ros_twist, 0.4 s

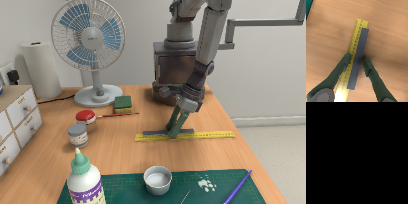R 291 -58 19, 7 -40 -91, -100 -4 -6, 33. Camera 843 -128 405, -89 2 -46, 3 100 -2

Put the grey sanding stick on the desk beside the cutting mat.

twist: {linear: {x: 0.000, y: 0.000, z: -0.002}, angular: {x: 0.00, y: 0.00, z: 0.00}}
gripper: {position: 0.014}
